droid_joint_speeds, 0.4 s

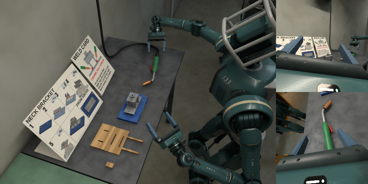R joints 68 63 -69 40 -52 107 -103, 453 -473 114, -6 77 -63, 99 -4 -14, 90. L joints -18 24 8 127 -47 35 -104, 401 185 224, 63 -66 41, -64 -74 -21, 110. Torso joints 408. Base. Camera 386 867 1117, 10 -68 -72, -99 -12 -2

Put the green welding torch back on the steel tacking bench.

[0.10, 0.01, 0.02, -0.03, -0.04, 0.09, 0.05, 0.00, 0.00, 0.00, 0.00, 0.00, 0.00, 0.00, 0.00, 0.00, 0.000, 0.000, 0.000, 0.000]
